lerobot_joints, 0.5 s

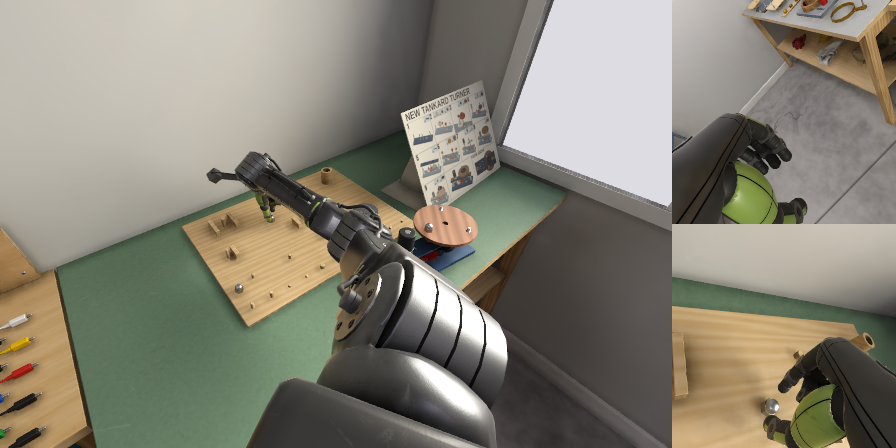R joints 29 53 -6 60 18 -74 55, 463 -686 37, -1 0 -100, 29 -96 0, 15, tips 15 26 124, 15 68 126, 7 43 74, -10 40 66, -21 39 60. L joints -47 59 93 131 68 -109 41, 223 532 284, 0 1 -100, -71 -71 -1, 41, tips 15 -19 124, 21 -75 125, 4 -75 125, -13 -75 121, -28 -76 109. Torso joints 463. Base. Head -70 40. Camera 50 -80 592, 26 -72 -64, -94 -34 0
{"right_j1.pos": 29.2, "right_j2.pos": 53.4, "right_j3.pos": -5.6, "right_j4.pos": 60.4, "right_j5.pos": 18.2, "right_j6.pos": -74.1, "right_j7.pos": 55.4, "right_grip.pos": 15, "right_thumb_x.pos": 15.2, "right_thumb_y.pos": 25.9, "right_thumb_z.pos": 124.3, "right_index_x.pos": 15.0, "right_index_y.pos": 67.9, "right_index_z.pos": 125.7, "right_middle_x.pos": 6.6, "right_middle_y.pos": 43.4, "right_middle_z.pos": 74.3, "right_ring_x.pos": -9.8, "right_ring_y.pos": 40.4, "right_ring_z.pos": 66.1, "right_little_x.pos": -21.4, "right_little_y.pos": 38.9, "right_little_z.pos": 59.5, "left_j1.pos": -47.4, "left_j2.pos": 58.7, "left_j3.pos": 93.0, "left_j4.pos": 131.5, "left_j5.pos": 68.0, "left_j6.pos": -109.2, "left_j7.pos": 40.9, "left_grip.pos": 42, "left_thumb_x.pos": 15.2, "left_thumb_y.pos": -19.1, "left_thumb_z.pos": 124.1, "left_index_x.pos": 20.8, "left_index_y.pos": -74.6, "left_index_z.pos": 125.2, "left_middle_x.pos": 3.9, "left_middle_y.pos": -74.7, "left_middle_z.pos": 124.7, "left_ring_x.pos": -12.7, "left_ring_y.pos": -74.8, "left_ring_z.pos": 121.4, "left_little_x.pos": -28.0, "left_little_y.pos": -76.5, "left_little_z.pos": 109.0, "t1.pos": 463.2, "forward.pos": 0.0, "left.pos": 0.0, "turn_left.pos": 0.0, "pan.pos": -69.9, "tilt.pos": 40.0}

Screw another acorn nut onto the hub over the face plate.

{"right_j1.pos": 28.5, "right_j2.pos": 52.7, "right_j3.pos": -5.7, "right_j4.pos": 59.2, "right_j5.pos": 18.0, "right_j6.pos": -72.0, "right_j7.pos": 55.2, "right_grip.pos": 16, "right_thumb_x.pos": 15.3, "right_thumb_y.pos": 25.6, "right_thumb_z.pos": 124.3, "right_index_x.pos": 15.5, "right_index_y.pos": 67.8, "right_index_z.pos": 125.3, "right_middle_x.pos": 6.3, "right_middle_y.pos": 43.4, "right_middle_z.pos": 75.0, "right_ring_x.pos": -9.9, "right_ring_y.pos": 40.4, "right_ring_z.pos": 66.3, "right_little_x.pos": -21.3, "right_little_y.pos": 38.9, "right_little_z.pos": 60.3, "left_j1.pos": -47.4, "left_j2.pos": 58.7, "left_j3.pos": 93.0, "left_j4.pos": 131.5, "left_j5.pos": 68.0, "left_j6.pos": -109.2, "left_j7.pos": 40.9, "left_grip.pos": 42, "left_thumb_x.pos": 15.2, "left_thumb_y.pos": -19.2, "left_thumb_z.pos": 124.1, "left_index_x.pos": 21.1, "left_index_y.pos": -74.8, "left_index_z.pos": 125.0, "left_middle_x.pos": 3.9, "left_middle_y.pos": -74.7, "left_middle_z.pos": 124.7, "left_ring_x.pos": -12.5, "left_ring_y.pos": -74.6, "left_ring_z.pos": 121.1, "left_little_x.pos": -27.9, "left_little_y.pos": -76.5, "left_little_z.pos": 109.0, "t1.pos": 463.2, "forward.pos": 0.0, "left.pos": 0.0, "turn_left.pos": 0.0, "pan.pos": -69.9, "tilt.pos": 40.0}
